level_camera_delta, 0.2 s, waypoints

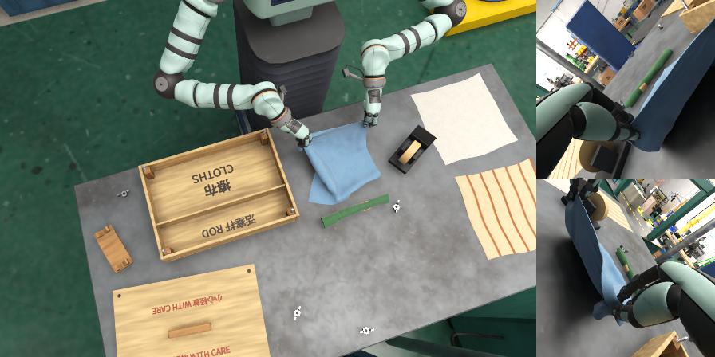R 112 1132 486, 14 98 -10, 82 -17 -55, 0, tips 13 38 103, 18 50 105, 3 39 104. L 316 1133 551, 3 97 -26, -10 26 96, 0, tips 12 -36 106, 19 -43 106, 2 -41 106. Base. Camera 2091, 1 95 31, 100 -1 0

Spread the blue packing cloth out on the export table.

R496515512499500500500t501507497i500496498m500499499 L496515513499500500500t502486496i498512496m501505498 B500500500
